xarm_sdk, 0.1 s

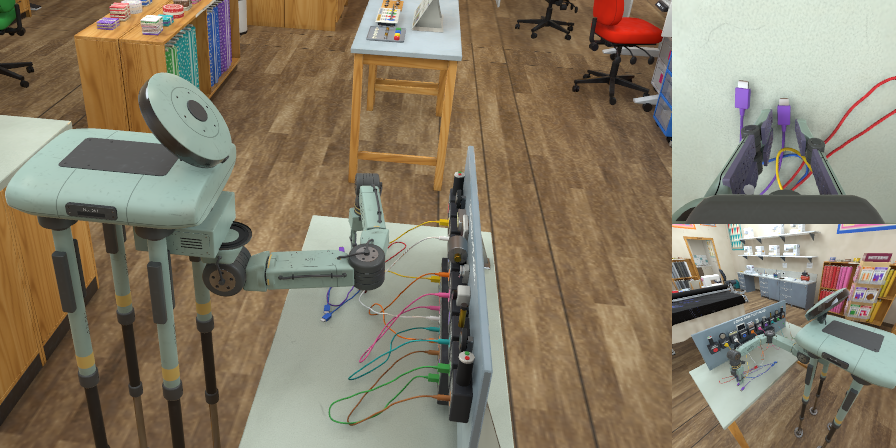R 539 420 29, -3 9 -100, 94 33 0, 29. Base. Camera 672 -1475 1259, -10 85 -52, 99 13 3
arm.set_servo_cartesian([539.4, 420.1, 28.8, -179.8, -5.3, 109.2])
arm.set_gripper_position(204)
base.move(0.0, 0.0, 0.0)

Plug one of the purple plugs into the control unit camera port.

arm.set_servo_cartesian([539.3, 419.4, 20.1, -179.8, -5.4, 109.2])
base.move(0.1, 0.0, 0.0)
